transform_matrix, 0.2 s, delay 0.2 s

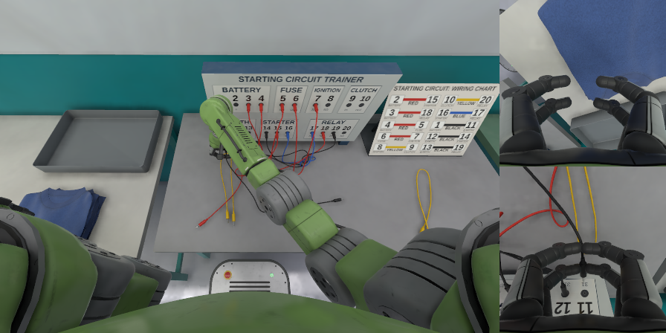R 546 95 914, 8 0 -100, 0 100 0, 0, tips 18 -8 131, 18 6 129, -18 11 132, -18 -11 131. L 252 643 976, 6 -4 -100, 45 89 0, 33, tips 19 25 131, 18 -24 131, -18 -24 131, -18 24 131. Base. Head 0 60. Camera 100 3 1590, 50 0 -87, 0 -100 0
right matrix: -0.997 0.000 0.082 0.546 0.000 1.000 -0.004 0.095 -0.082 -0.004 -0.997 0.914; gripper: 0.000; thumb: 0.018 -0.008 0.131; index: 0.018 0.006 0.129; middle: -0.018 0.011 0.132; ring: -0.018 -0.011 0.131
left matrix: -0.890 0.451 0.065 0.252 0.449 0.893 -0.037 0.643 -0.075 -0.004 -0.997 0.976; gripper: 0.033; thumb: 0.019 0.025 0.131; index: 0.018 -0.024 0.131; middle: -0.018 -0.024 0.131; ring: -0.018 0.024 0.131
base: 0.000 0.000 0.000
head: 0.001 1.047

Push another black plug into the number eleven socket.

right matrix: -0.995 -0.001 0.097 0.590 0.000 1.000 0.003 0.095 -0.097 0.003 -0.995 0.899; thumb: 0.018 0.011 0.116; index: 0.018 -0.019 0.109; middle: -0.018 -0.019 0.108; ring: -0.018 0.019 0.108
left matrix: -0.890 0.451 0.065 0.252 0.449 0.893 -0.038 0.643 -0.075 -0.005 -0.997 0.976
